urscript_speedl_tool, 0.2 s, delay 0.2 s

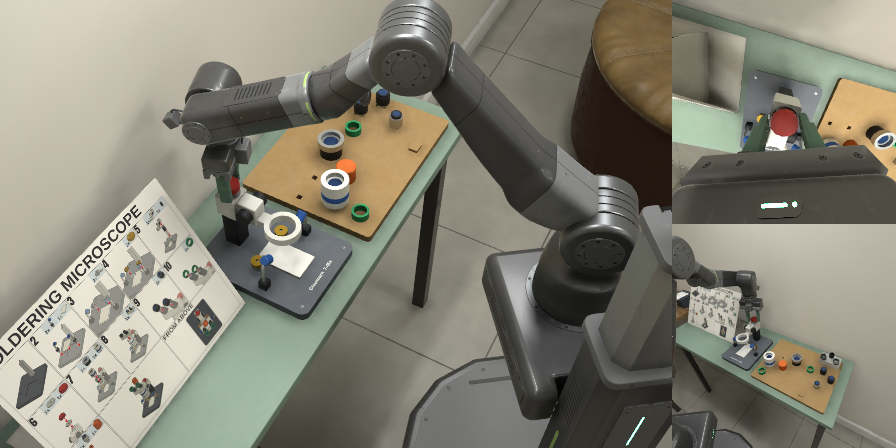R -199 1084 993, 0 100 0, 17 0 99, 43. Base. Camera 1236, -1 77 64, 100 1 0

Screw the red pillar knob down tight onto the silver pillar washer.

speedl(in_tool([0.000, 0.000, 0.000, 0.00, 0.00, -2.21]), a=5)
rq_move(156)
set_base([0.000, 0.000, 0.00])
